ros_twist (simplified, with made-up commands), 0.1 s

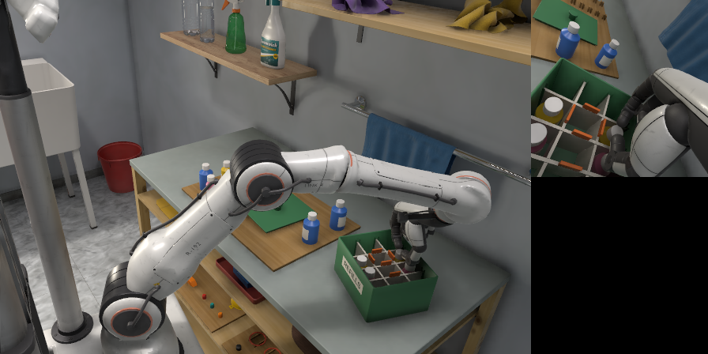R 698 -80 91, 1 3 -100, 36 93 3, 6, tips 24 46 155, 25 83 158, 9 64 89, -15 61 80, -31 59 72. Base. Camera -40 -658 787, 44 75 -50, 88 -48 4

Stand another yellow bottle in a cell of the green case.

twist: {linear: {x: 0.001, y: 0.000, z: 0.004}, angular: {x: 0.00, y: 0.00, z: 0.00}}
gripper: {position: 0.008}
thumb: {thumb_x: 0.001, thumb_y: -0.010, thumb_z: 0.000}
index: {index_x: 0.000, index_y: 0.000, index_z: 0.000}
middle: {middle_x: 0.000, middle_y: 0.000, middle_z: 0.000}
ring: {ring_x: 0.000, ring_y: 0.000, ring_z: 0.000}
little: {little_x: 0.000, little_y: 0.000, little_z: 0.000}
cmd_vel: {linear: {x: 0.000, y: 0.000}, angular: {z: 0.00}}
